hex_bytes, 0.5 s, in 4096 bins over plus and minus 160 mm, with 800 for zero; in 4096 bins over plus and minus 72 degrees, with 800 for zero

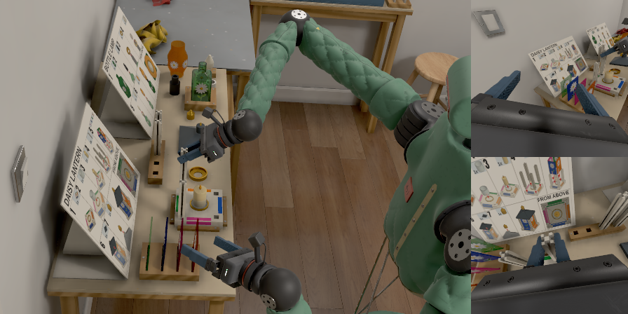R -46 1187 1456, -82 57 -3, -3 0 100, 19. L 23 1077 1011, -77 11 62, 60 43 67, 110. Camera 2115, 6 63 78, 100 -9 0

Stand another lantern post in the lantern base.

7D5803820801800800FF08027FF7F8801800800000
